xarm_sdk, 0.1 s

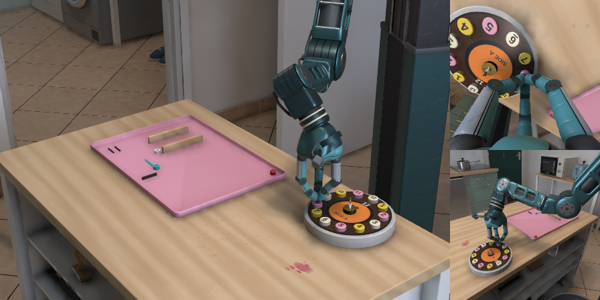R 261 419 62, 0 0 -100, 65 -76 0, 0, tips 0 -7 152, 6 4 153, -6 3 153. Base. Camera 684 1746 860, -15 -88 -45, -98 18 -2
arm.set_servo_cartesian([260.6, 418.7, 62.0, -179.9, 0.1, 40.7])
arm.set_gripper_position(0)
arm.move_thumb(0.0, -7.1, 152.3)
arm.move_index(6.1, 3.5, 152.6)
arm.move_middle(-5.8, 3.3, 152.8)
base.move(0.0, 0.0, 0.0)

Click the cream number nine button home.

arm.set_servo_cartesian([259.7, 418.3, 62.9, -179.9, 0.1, 40.8])
arm.set_gripper_position(31)
arm.move_thumb(0.0, 5.8, 145.5)
arm.move_index(-11.9, -6.5, 140.6)
arm.move_middle(12.2, -7.7, 140.8)
